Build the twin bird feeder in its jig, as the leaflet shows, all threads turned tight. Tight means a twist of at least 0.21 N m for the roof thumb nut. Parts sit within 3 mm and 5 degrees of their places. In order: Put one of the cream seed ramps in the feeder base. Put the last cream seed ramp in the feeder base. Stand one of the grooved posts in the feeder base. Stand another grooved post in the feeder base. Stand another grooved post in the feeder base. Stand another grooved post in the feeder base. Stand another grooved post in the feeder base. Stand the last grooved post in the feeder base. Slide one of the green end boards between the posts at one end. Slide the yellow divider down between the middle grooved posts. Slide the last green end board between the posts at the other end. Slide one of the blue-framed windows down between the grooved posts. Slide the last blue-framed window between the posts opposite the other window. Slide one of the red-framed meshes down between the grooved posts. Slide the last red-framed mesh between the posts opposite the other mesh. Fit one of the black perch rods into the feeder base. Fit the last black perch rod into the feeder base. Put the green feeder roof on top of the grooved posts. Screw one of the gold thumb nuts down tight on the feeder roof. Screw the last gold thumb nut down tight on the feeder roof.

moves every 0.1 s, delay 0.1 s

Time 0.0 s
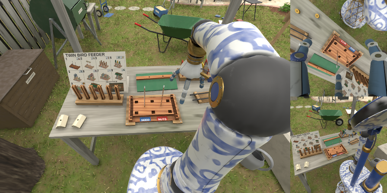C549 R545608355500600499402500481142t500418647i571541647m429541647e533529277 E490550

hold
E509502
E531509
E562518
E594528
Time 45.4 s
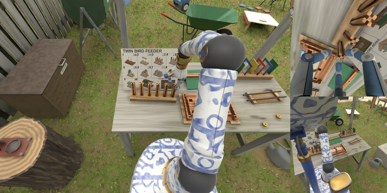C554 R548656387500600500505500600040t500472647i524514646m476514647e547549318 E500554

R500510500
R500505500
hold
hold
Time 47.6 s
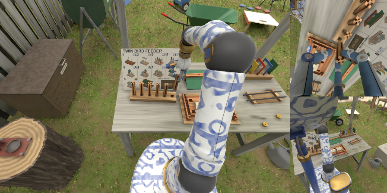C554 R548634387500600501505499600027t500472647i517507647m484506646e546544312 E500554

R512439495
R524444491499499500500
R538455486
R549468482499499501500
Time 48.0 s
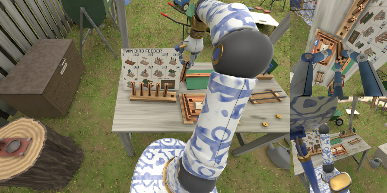C554 R556608384500600500504500600027t500472647i517507647m484506646e546539304 E500554

R557480480
R560488479499499500500
R560491478
R560492478499499500500
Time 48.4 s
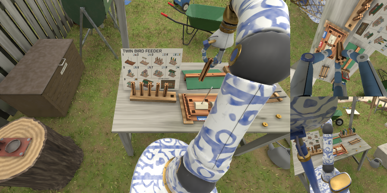C554 R581600376499600500503500600027t500472647i517507647m484506646e553537300 E500554

R560493478499498500500
R560494478
R559495478499499499500
R559500478
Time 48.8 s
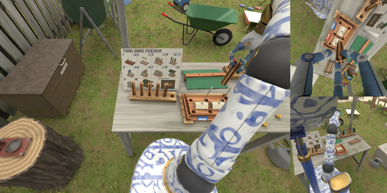C554 R608596366498600499501501600027t500472647i517507647m484506646e562540299 E500554

R555515480500499500500
R548531483500499500500
R534545487
R520556492
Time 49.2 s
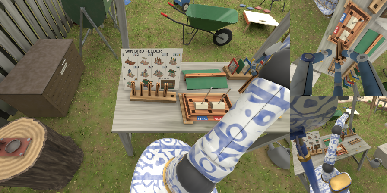C554 R630606357497600498499502600027t500472647i517507647m484506646e574546300 E500554

R509562497
R502563500
R499559500
R498552500
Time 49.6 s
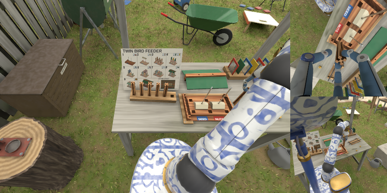C554 R634633356497600498500502600027t500472647i517508647m484506646e579549302 E500554

R499540500
R499527501
R499517500
R500512500
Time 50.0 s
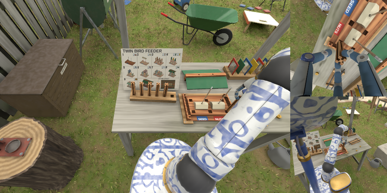C554 R634649356498600498500502600027t500472647i517508647m484506646e582554305 E500554

R500506500
hold
hold
hold
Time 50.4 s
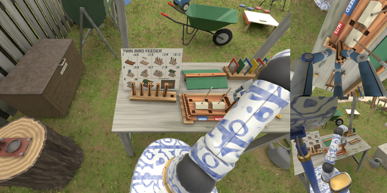C554 R634652356498600498500502600027t500472647i517508647m484506646e582554306 E500554

R500500500
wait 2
R500501501500499500500
R501502501500498501500
R501501501
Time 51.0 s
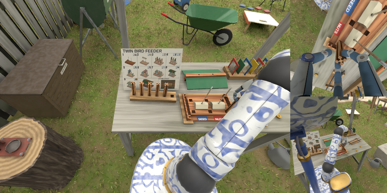C554 R634652356498600498499502600027t500472647i517508647m484506646e582555306 E500554

hold
hold
hold
hold
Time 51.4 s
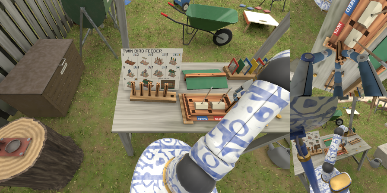C554 R634652357497600498498502600027t500472647i517508647m484506646e583555306 E500554

hold
hold
R500501499501500500500
R500503499
R500504500e503501497
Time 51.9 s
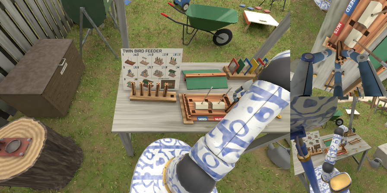C554 R634653356497600499498501600027t500472647i517508647m484506646e583555306 E500554

R500505500
R500507500
R499508500
R499508500
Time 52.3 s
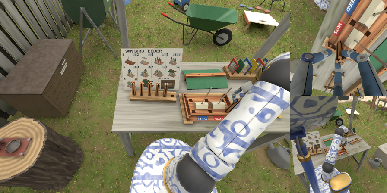C554 R634655356497600499498501600027t500472647i517508647m484506646e584556306 E500554

R500507500
R500504500
R500501500
hold
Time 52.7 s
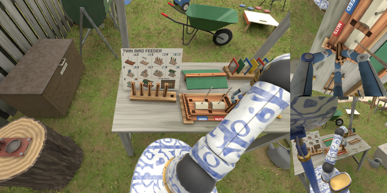C554 R634658356497600499498501600027t500472647i518508647m484507647e585557306 E500554

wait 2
Ri495499499m504500499
Ri499500500m501500500
Rt500499500i501500500m499501500
Rt500498500i501501500m499501500
Rt500497500i502501499m498501499
Rt500496500i502502500m498502500
Rt500498500i503502500m497502500
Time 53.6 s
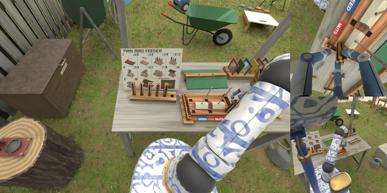C554 R634658356497600499498501600032t500469647i519508647m482507646e585557306 E500554

Rt500501500i505504500m495504500
R500495500t500503500i505504500m494505500
R500488500t500504500i503504499m496504500
R499476500m498503500
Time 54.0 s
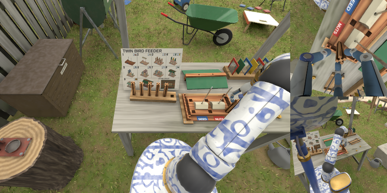C554 R634656356497600499498501600039t500470647i524512647m477512646e585557306 E500554

R498464501500499500500
R489454504500495500500
R479450507500491500500
R465458512500485500500
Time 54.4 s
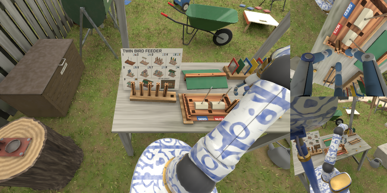C554 R631639358498600500493500600040t500472647i525514646m476514647e580551303 E500554

R452471517500480500500
R445485520500476500500
R442496521500475500500
R442501521500475501500
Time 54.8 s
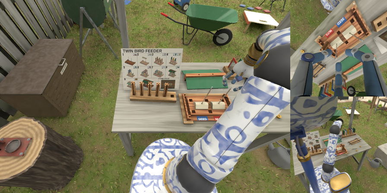C554 R609628365499600499461500592040t500472647i525514646m476514647e569543300 E500554

R441503521501474501500
R441503520501474500500
R441503521500475500500
R441503521500475500500
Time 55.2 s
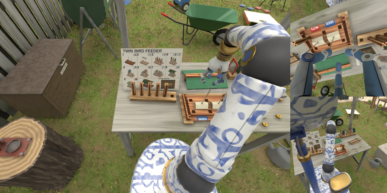C554 R583629374499600500429500570040t500472647i525514646m476514647e561540301 E500554

R442503521501475500500
R442503520501475500500
R442505521500474500500
R444514520500476500500
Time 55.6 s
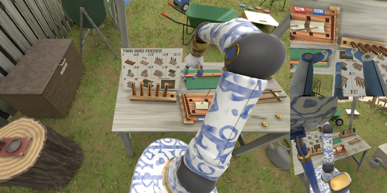C554 R557631383500600500407500537040t500472647i525514646m476514647e554541306 E500554

R449525518500479500500
R464533513501484501500
R480537507501491501500
R492530502501496500500
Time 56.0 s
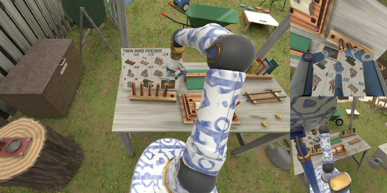C554 R538643390500600500400500509040t500472647i525514646m476514647e550547315 E500554

R498520501
R499510500
R500503500
hold
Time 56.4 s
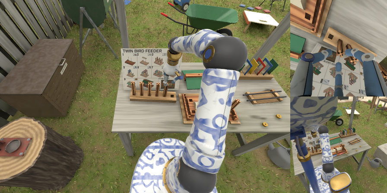C554 R536651390500600500400500507040t500472647i525514646m476514647e549551319 E500554

hold
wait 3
R501504500500499500500
R501508500500498500500
R501513500499497500500
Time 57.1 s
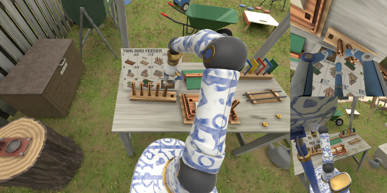C554 R536652391500600500400500507040t500472647i525514646m476514647e550551320 E500554

R501517500
R501516500
R500510500
R500505500
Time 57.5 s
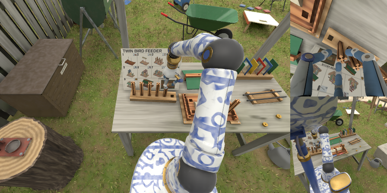C554 R537658390500600499400500504040t500472647i525514646m476514647e550554322 E500554

hold
hold
hold
Ri494497501m506497501
Ri493496500m508496500
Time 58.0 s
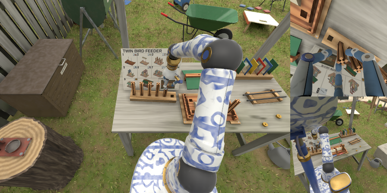C554 R537660391500600499400500504040t500472647i525514646m476514647e550554323 E500554

Ri492496499m508495499
Ri491495498m510494497
Ri491495498m510494497
Ri491495498m510495497
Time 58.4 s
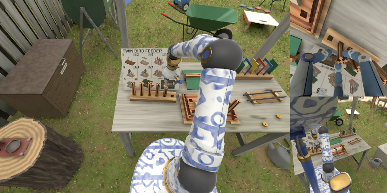C554 R537659391500600499400500504028t500472647i518509647m484508646e550554323 E500554

Ri489496497
Ri489498497m509498497
Rm509499497
Ri491500497
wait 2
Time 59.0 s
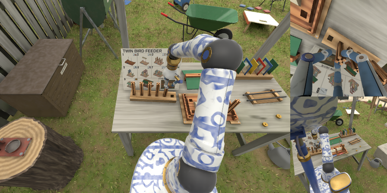C554 R537659391500600499400500504026t500472647i516507647m484506647e550554323 E500554

R500493500
R500485500
R501476500
R504469499
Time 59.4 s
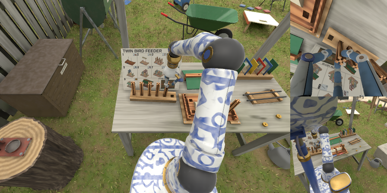C554 R537655391500600499400500504026t500472647i516507647m484506647e550553322 E500554

R515471498500499500500
R528478497
R542488496
R552494494500499500500
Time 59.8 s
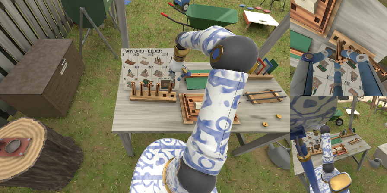C554 R546644390500600500400500503026t500472647i516507647m484506647e553548316 E500554

R559497493500499499500
R563497493500499499500
R564497493499499499500
R564498493499499499500
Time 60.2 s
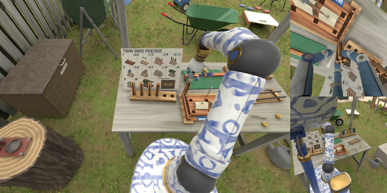C554 R572642387500600500400500502026t500472647i516507647m484506647e562548312 E500554

R564498494500499499500
R564497493500499499500
R564497493500499499500
R564497493500499498500
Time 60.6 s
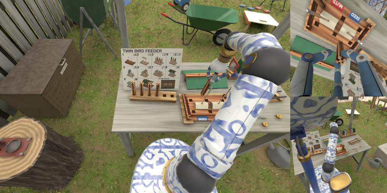C554 R601641384501600499400501500026t500472647i516507647m484506647e573553311 E500554

R562497493500499498500
R557499493500499499500
R548505495500499499500
R536512497
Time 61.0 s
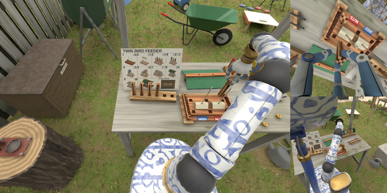C554 R627641381502600499400502498026t500472647i516507647m484506647e585562312 E500554

R520518498
R508521499
R502518500
R500513500
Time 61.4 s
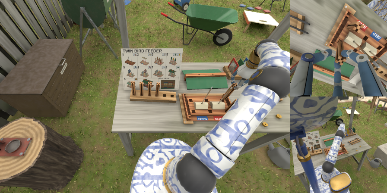C554 R636649380502600499400502498026t500472647i516507647m484506647e590570314 E500554

hold
R500501500
hold
hold
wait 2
